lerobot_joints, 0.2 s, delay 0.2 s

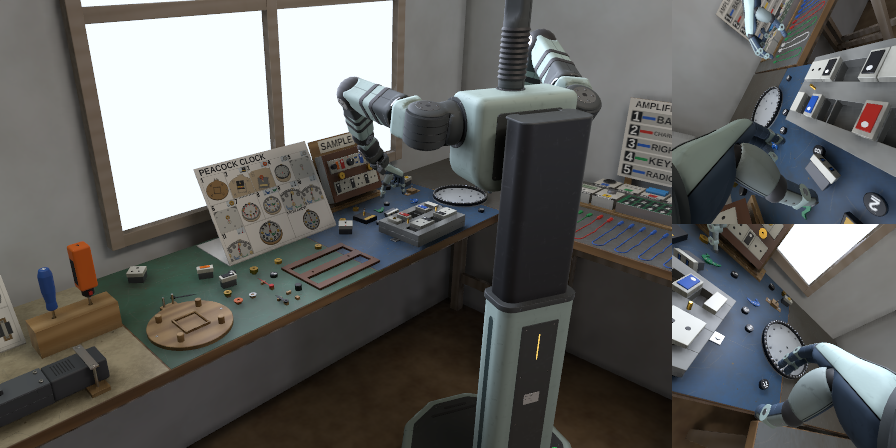R joints 122 13 10 128 12 42 -6, 439 -197 114, 0 1 -100, 100 1 0, 54, tips 13 6 104, 20 72 105, 6 73 105, -8 34 55. L joints 101 19 31 78 -4 -23 -94, 549 84 93, 7 1 -100, -14 99 0, 49, tips 12 3 104, 12 -80 106, 5 -37 62, -8 -34 56. Torso joints 816. Base. Camera -1175 841 800, 87 -28 -40, -31 -95 -2
{"right_j1.pos": 122.3, "right_j2.pos": 13.4, "right_j3.pos": 10.3, "right_j4.pos": 127.9, "right_j5.pos": 11.8, "right_j6.pos": 41.9, "right_j7.pos": -6.4, "right_grip.pos": 67, "right_thumb_x.pos": 12.8, "right_thumb_y.pos": 5.9, "right_thumb_z.pos": 104.0, "right_index_x.pos": 20.2, "right_index_y.pos": 72.0, "right_index_z.pos": 105.2, "right_middle_x.pos": 5.7, "right_middle_y.pos": 72.7, "right_middle_z.pos": 104.9, "right_ring_x.pos": -8.2, "right_ring_y.pos": 33.7, "right_ring_z.pos": 55.3, "left_j1.pos": 101.4, "left_j2.pos": 18.5, "left_j3.pos": 30.9, "left_j4.pos": 78.0, "left_j5.pos": -3.6, "left_j6.pos": -23.5, "left_j7.pos": -94.0, "left_grip.pos": 60, "left_thumb_x.pos": 12.5, "left_thumb_y.pos": 3.0, "left_thumb_z.pos": 104.3, "left_index_x.pos": 12.3, "left_index_y.pos": -79.8, "left_index_z.pos": 106.4, "left_middle_x.pos": 5.0, "left_middle_y.pos": -36.8, "left_middle_z.pos": 62.2, "left_ring_x.pos": -8.1, "left_ring_y.pos": -33.8, "left_ring_z.pos": 55.7, "t1.pos": 815.9, "forward.pos": 0.0, "left.pos": 0.0, "turn_left.pos": 0.0}

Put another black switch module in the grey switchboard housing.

{"right_j1.pos": 122.3, "right_j2.pos": 13.4, "right_j3.pos": 10.3, "right_j4.pos": 127.8, "right_j5.pos": 11.7, "right_j6.pos": 41.9, "right_j7.pos": -6.4, "right_grip.pos": 67, "right_thumb_x.pos": 13.0, "right_thumb_y.pos": 6.0, "right_thumb_z.pos": 104.0, "right_index_x.pos": 20.1, "right_index_y.pos": 72.6, "right_index_z.pos": 105.1, "right_middle_x.pos": 5.7, "right_middle_y.pos": 72.5, "right_middle_z.pos": 104.9, "right_ring_x.pos": -8.3, "right_ring_y.pos": 33.7, "right_ring_z.pos": 55.4, "left_j1.pos": 101.1, "left_j2.pos": 19.6, "left_j3.pos": 27.1, "left_j4.pos": 90.3, "left_j5.pos": -10.0, "left_j6.pos": 2.6, "left_j7.pos": -106.6, "left_grip.pos": 52, "left_thumb_x.pos": 12.5, "left_thumb_y.pos": -2.3, "left_thumb_z.pos": 104.3, "left_index_x.pos": 12.3, "left_index_y.pos": -80.8, "left_index_z.pos": 105.0, "left_middle_x.pos": 4.9, "left_middle_y.pos": -37.2, "left_middle_z.pos": 62.3, "left_ring_x.pos": -8.1, "left_ring_y.pos": -33.8, "left_ring_z.pos": 55.8, "t1.pos": 815.9, "forward.pos": 0.0, "left.pos": -0.1, "turn_left.pos": 0.0}
